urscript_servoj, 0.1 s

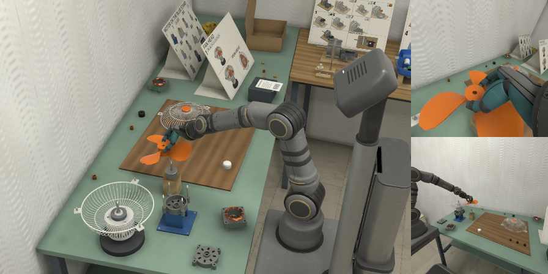R joints 11 11 -14 111 26 8 28, 555 -175 232, 55 30 -78, 47 -88 0, 22, tips 13 14 104, 12 60 105, 5 38 53. Torso joints 534. Base. Camera 58 1155 1297, 21 -78 -59, -97 -25 -1
servoj([0.1846, 0.1863, -0.2388, 1.9442, 0.4480, 0.1312, 0.4970])
rq_move(185)
set_thumb([0.013, 0.014, 0.104])
set_index([0.012, 0.060, 0.105])
set_middle([0.005, 0.038, 0.053])
set_torso([0.534])
set_base([0.000, 0.000, 0.0000])

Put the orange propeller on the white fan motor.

servoj([0.4612, 0.2318, 0.1105, 1.8556, 0.9286, 0.3023, -0.1902])
rq_move(233)
set_thumb([0.014, 0.035, 0.100])
set_index([0.015, 0.040, 0.099])
set_base([0.000, 0.000, 0.0003])
